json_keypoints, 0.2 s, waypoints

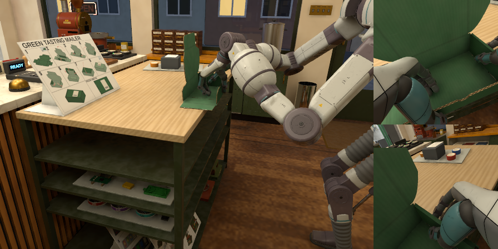R 760 -113 893, 55 39 -74, 46 -88 -12, 8, tips 23 43 151, 30 73 152, 5 68 154. L 699 57 889, -18 -25 -95, -98 -1 19, 50, tips 22 -18 153, 30 -89 155, 7 -89 152. Base. Camera 469 1294 1240, 26 -88 -39, -96 -29 1
{"right": {"points": [694.3, -160.0, 982.1, 753.9, -101.0, 895.0, 766.8, -125.5, 891.7], "thumb": [22.8, 42.5, 151.2], "index": [29.7, 73.2, 151.8], "middle": [5.1, 68.4, 154.4]}, "left": {"points": [720.6, 87.4, 1003.4, 664.2, 56.5, 896.2, 733.1, 57.4, 882.6], "thumb": [22.3, -18.2, 153.3], "index": [29.6, -89.0, 154.8], "middle": [7.1, -88.7, 152.0]}, "base": [0.0, 0.0, 0.000]}

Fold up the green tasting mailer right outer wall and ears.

{"right": {"points": [696.9, -166.2, 985.8, 755.3, -105.0, 900.0, 764.8, -122.3, 896.5], "thumb": [23.9, 63.7, 144.4], "index": [29.6, 64.4, 149.3], "middle": [6.4, 52.4, 147.2]}, "left": {"points": [721.5, 88.9, 995.0, 662.9, 57.7, 889.0, 731.5, 58.8, 874.1], "thumb": [21.3, -21.1, 153.1], "index": [29.6, -88.9, 154.8], "middle": [6.1, -93.8, 154.8]}, "base": [-0.1, 0.0, 0.000]}
